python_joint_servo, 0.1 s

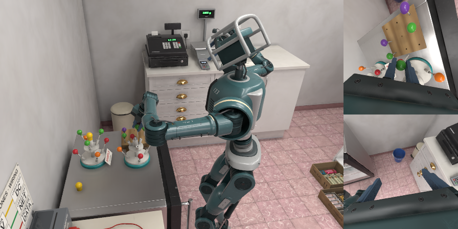R joints 100 134 -59 114 -73 87 -33, 203 -577 348, 66 -9 -75, 18 -95 27, 110. L joints 90 31 -93 105 -112 77 -29, 511 68 140, 40 -9 -91, -87 27 -41, 24. Torso joints 447. Base. Camera 110 1180 943, 16 -84 -53, -98 -20 1
right.servo_j([1.747, 2.335, -1.028, 1.988, -1.273, 1.514, -0.569])
right.gripper.move(0.110)
left.servo_j([1.576, 0.534, -1.617, 1.828, -1.955, 1.336, -0.513])
left.gripper.move(0.024)
torso.move(0.447)
base.move(0.000, 0.000, 0.000)

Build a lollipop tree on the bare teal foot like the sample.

right.servo_j([1.748, 2.336, -1.030, 1.990, -1.274, 1.513, -0.569])
left.servo_j([1.609, 0.741, -1.593, 2.080, -1.967, 1.268, -0.511])
left.gripper.move(0.017)
